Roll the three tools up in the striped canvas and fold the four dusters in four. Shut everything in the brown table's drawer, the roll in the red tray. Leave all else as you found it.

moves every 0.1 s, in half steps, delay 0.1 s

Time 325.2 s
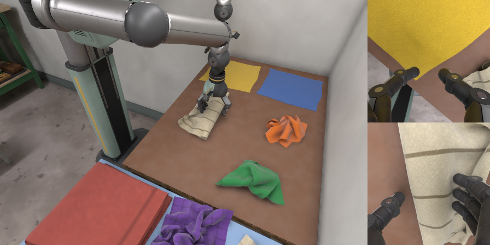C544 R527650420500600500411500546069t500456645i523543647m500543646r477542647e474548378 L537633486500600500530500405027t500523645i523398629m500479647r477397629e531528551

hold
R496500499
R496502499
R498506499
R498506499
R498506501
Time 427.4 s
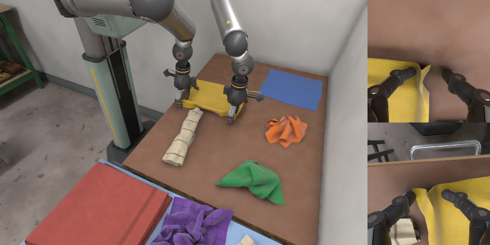C544 R496653440500600500546500589036t500472645i523603629m500526646r477601631e479536384 L545654413500600500454499411036t500528645i523398629m500474646r477397629e524549478

R501476504 L499478504e505502503
R500472506501500502500 L501472510
R503474512 L505476519
R506478515 L510480524
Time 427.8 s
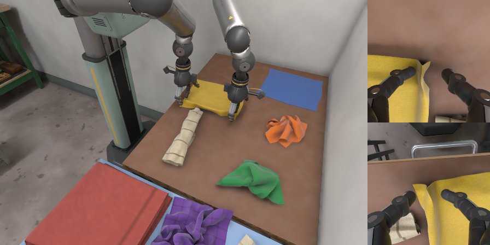C544 R496649440500600500546500589036t500472645i523603629m500526646r477601631e478533384 L546650413500600500454499411037t500528645i523398629m500474647r477397629e526548480

R506486517 L513488528
R506496517 L511496528
R506506515 L511504526
R505512511 L508508523502500499500
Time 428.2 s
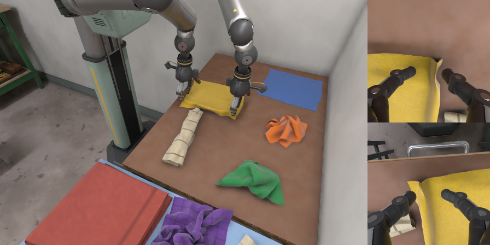C544 R498646443500600500546500589036t500472645i523603629m500526646r477601631e479531387 L548648418500600499454499411037t500528645i523398629m500474647r477397629e530545485

R501518504 L501516512
R495522497 L498520501
R492522494 L495516495
R494516493 L495510495
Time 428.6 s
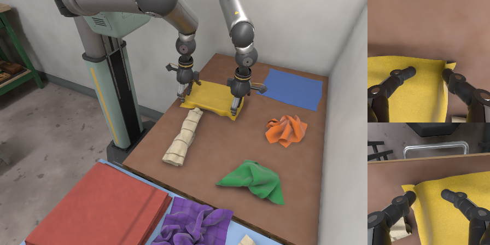C544 R498650444499600500546500589036t500472645i523603629m500526646r477601631e481534388 L549651421500600500454500411037t500528645i523398629m500474647r477397629e531547486

L495506497
hold
hold
hold
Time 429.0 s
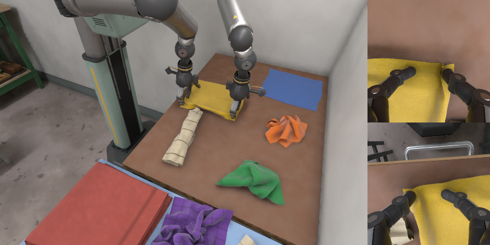C544 R498652443499600500546500589036t500472645i523603629m500526646r477601631e481536387 L549653419500600500454500411037t500528645i523398629m500474647r477397629e530548484

hold
R498500501
R498502501 L499500502
R499502502 L499502504
R499502502 L499502504
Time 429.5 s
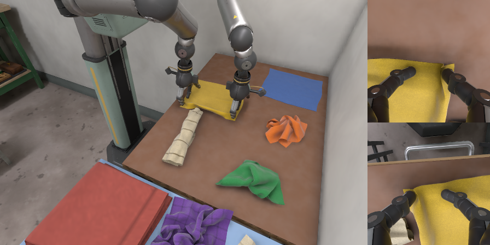C544 R498652443500600500546500589036t500472645i523603629m500526646r477601631e480536387 L549653419500600500454500411037t500528645i523398629m500474647r477397629e530548485

R499502502 L499502502
L499502502
hold
Rm500501500 Lm500500499
hold
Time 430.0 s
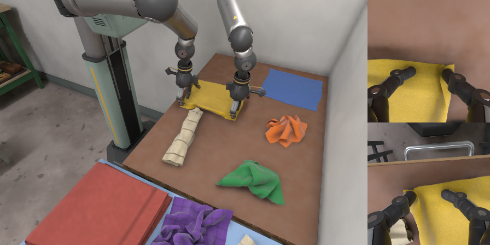C544 R498653443500600500546500589036t500472645i523603629m500526646r477601631e481537387 L549654420500600500454500411036t500528645i523398629m500474646r477397629e530549484

hold
hold
R499502502
L499502502
Rm500501501
hold
hold
R498502501m500502501 L499504502
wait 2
Rm500503501 Lt500503500m500499501
Rt500496500m500507501 Lt500507500m500495501
R499502502t500491499m500512500 L499502504t500512500m500490501
Rt500486499m500517500 Lt500517500m500484500
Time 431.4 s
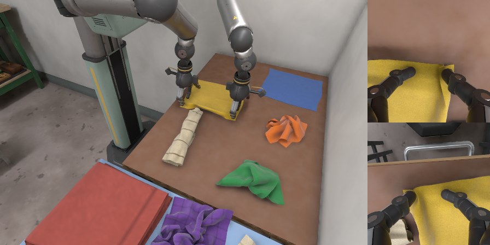C544 R498653443500600500546500589036t500472645i523603629m500526646r477601631e481537387 L549654419500600500454500411037t500528645i523398629m500473646r477397629e530549484

Rt500484499m500519500 Lt500518500m500482500
Rt500492500m500517500 Lt500516499m500483499
Rt500497500m500513500
R501502502t500501500 L499502502m500491500
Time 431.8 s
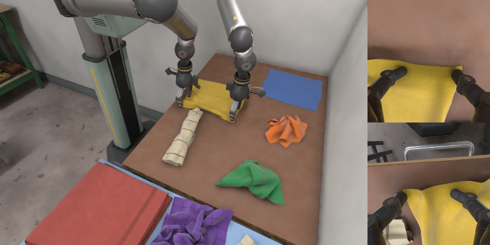C544 R498653443500600500546500589065t500458644i523603629m500541646r477601631e481537387 L549654419500600500454500411067t500544645i523398629m500460646r477397629e530549484

L499502502t500499501m500501501
R499502502m500502501 Lt500491501i500503503m500512501r500503503
Rm500499501 L499502504t500486500i500506505m500518499r500506505
Rm500497501 Lt500498501i500499500m500502501r500500499
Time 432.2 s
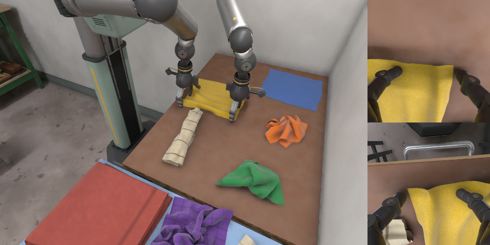C544 R498653443500600500546500589071t500458644i523603629m500547646r477601631e481537387 L549654420500600501454501411075t500548644i523398629m500455646r477398629e529549484

Rm500496501 Lt500498500m500500501r500498498
Rm500495501 Lt500497500i500497497m500504500r500497497
Rm500494501 L497504503t500494500i500504503m500508500r500503503
Rm500493501 Lt500495500i500506505m500506500r500506505
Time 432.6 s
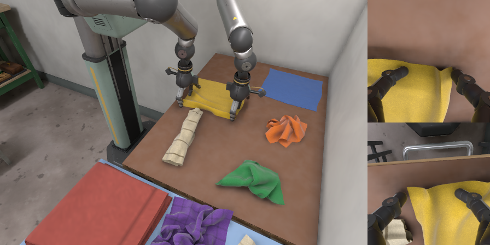C544 R498653443500600501546499589069t500459644i523603629m500545646r477601631e480537387 L549654420500600501454501411061t500542645i523398630m500463646r477398630e530549484

Rm500493501 Lr500506505
Rm500493501 L499502502i500504504r500506504
Rm500493501 Li500503502r500503502
Rm500492500 Li500501501r500501500
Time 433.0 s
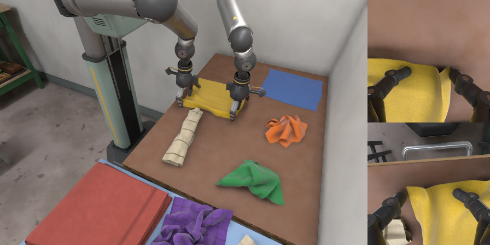C544 R498653443500600501546499589066t500459644i523603629m500542647r477601631e480537386 L549654420500600500454500411053t500538645i523404634m500467646r477405635e530549484

Li500499499r500498499
R498502499m500493500 Li500497498m500501500r500497498
Li500497498r500496498
R498502501 Li500498498r500497498
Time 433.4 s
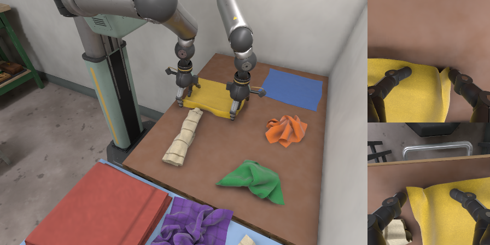C544 R498653443500600501546499589061t500459644i523603629m500538647r477601631e480537386 L549654420500600500454500411053t500538645i523404635m500468646r477404635e530549484

Rm500498500 Li500497498m500500501
R499504502 Lr500499499
Rm500499500 Li500496496r500498499
R499502502 L497504505
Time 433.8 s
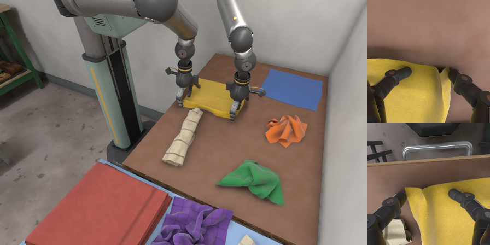C544 R498653443500600501546499589060t500459644i523603629m500536646r477601631e481537387 L549654420500600500454500411052t500537645i523403634m500468646r477401633e530549484

Rm500501501
Rm500502501 Lr500499499
R499502502 L499502502
Rm500503501
Rm500504501 Lt500499500i500495496
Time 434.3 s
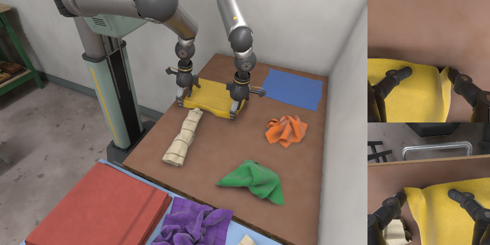C544 R498653444500600500546500589059t500459644i523603629m500536647r477601631e481537387 L549654420500600501454501411051t500537645i523404634m500468646r477400632e530549484

Rm500505500
hold
Rm500506500
hold
